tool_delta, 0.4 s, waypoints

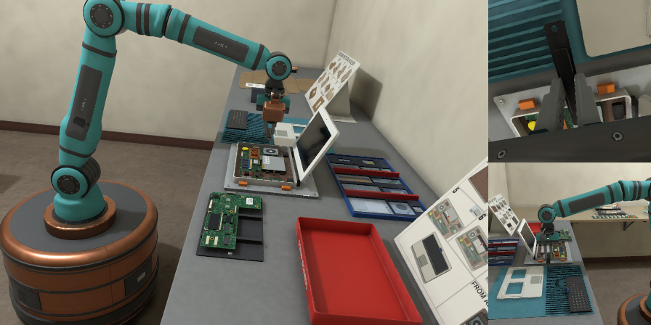R 129 425 1186, 0 100 -1, 100 0 -4, 13. Camera 478, 4 43 90, 100 -9 0

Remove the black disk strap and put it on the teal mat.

R572494531500501500497
